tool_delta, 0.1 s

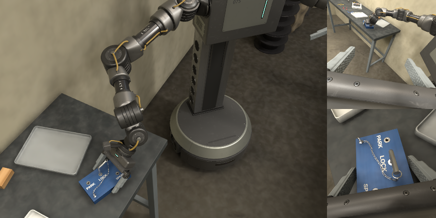R -214 1029 524, -56 67 -49, -66 0 75, 110. L 556 708 864, -93 31 -21, -23 -4 97, 110. Camera 1047, 0 77 64, 100 0 0

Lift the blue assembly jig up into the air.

R499500500500500500460 L500500500
